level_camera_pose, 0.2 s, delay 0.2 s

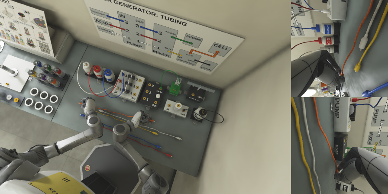R 27 1179 134, 80 59 -12, 15 0 99, 1, tips 16 38 135, 17 60 137, 7 48 68, -11 46 60. L -406 1179 239, -78 59 20, -25 0 -97, 1, tips 16 -38 134, 17 -61 136, 7 -48 68, -12 -47 60. Base. Camera 1231, 0 97 23, 100 0 0
R507795283580559488515500599001t500500500i500500500m500500500r500500500 L399795310422559520475500403001t500500500i500500500m500500500r500500500 B500500500

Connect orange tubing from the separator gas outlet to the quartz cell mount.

R504786280565576496509498600000t504526490i505474489r500501499 L401779304440577520469501405000t496481493i503519492m500501500
